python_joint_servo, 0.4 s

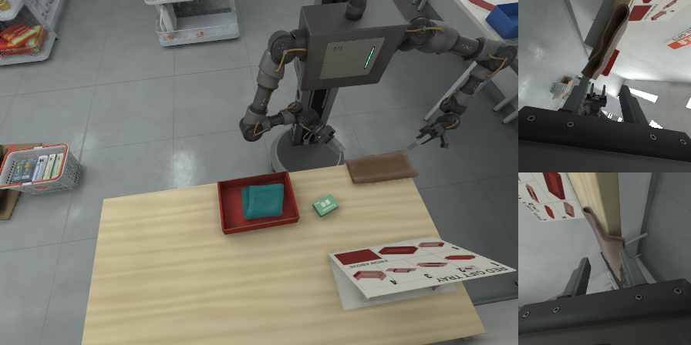R joints 22 28 -102 134 68 -33 -85, 363 -20 32, 77 59 -25, -30 -1 -95, 46. L joints 52 78 -120 105 36 40 -23, 374 333 22, 43 -89 -11, 24 0 97, 48. Torso joints 681. Base. Camera 921 -436 995, -45 3 -89, 12 99 -2
right.servo_j([0.378, 0.490, -1.784, 2.338, 1.180, -0.584, -1.485])
right.gripper.move(0.046)
left.servo_j([0.905, 1.356, -2.088, 1.837, 0.631, 0.707, -0.405])
left.gripper.move(0.048)
torso.move(0.681)
base.move(0.000, 0.000, 0.000)

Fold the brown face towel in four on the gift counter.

right.servo_j([0.414, 0.614, -1.818, 2.353, 1.110, -0.489, -1.383])
right.gripper.move(0.050)
left.servo_j([0.857, 1.249, -2.019, 1.583, 0.771, 0.974, -0.395])
left.gripper.move(0.090)
